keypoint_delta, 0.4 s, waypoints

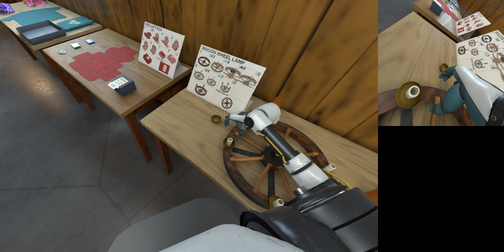R 225 626 475, 1 100 -1, -58 1 81, 74, tips 15 2 125, 24 91 126, 6 91 125, -10 40 66, -21 40 59. Base. Camera 1503, 0 78 62, 100 0 0

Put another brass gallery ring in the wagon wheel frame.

R480506590455501479539499522t500500500i500501500m500500500r500500499l500500499
